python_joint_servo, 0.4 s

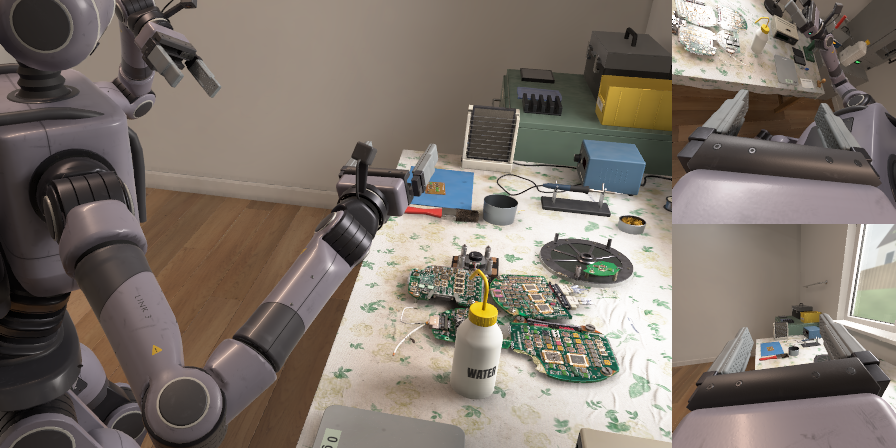R joints -1 62 13 120 -62 12 -54, 491 -321 392, 82 52 25, 50 -86 14, 94. L joints 75 33 -28 130 -82 82 44, 314 47 436, 19 -84 -51, -82 -42 39, 94. Torso joints 353. Camera -96 -1042 743, 49 74 -46, 84 -54 3
right.servo_j([-0.024, 1.083, 0.222, 2.103, -1.079, 0.214, -0.940])
right.gripper.move(0.094)
left.servo_j([1.304, 0.581, -0.491, 2.269, -1.432, 1.426, 0.765])
left.gripper.move(0.094)
torso.move(0.353)

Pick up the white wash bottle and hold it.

right.servo_j([-0.183, 0.951, 0.065, 2.164, -0.951, -0.280, -1.268])
